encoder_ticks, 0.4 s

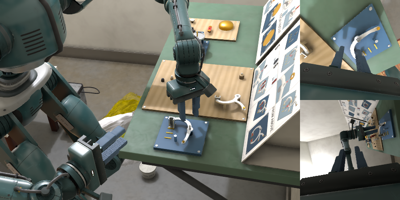R joints 78 72 -93 92 6 58 -18, 487 -232 993, 22 97 1, 0 1 -100, 25. L joints 90 17 -99 76 92 -80 -160, 526 57 836, 1 -1 -100, -63 -78 0, 31. Torso joints 320. Base. Camera 892 -768 1641, -39 66 -64, 89 45 -8
2934,2865,985,3092,2116,2707,1846,25,3069,2245,919,2910,3096,1137,222,31,320,0,0,2048

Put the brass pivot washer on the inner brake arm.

2935,2867,986,3093,2115,2707,1849,25,3104,2431,915,3036,3104,1123,345,31,319,0,0,2048
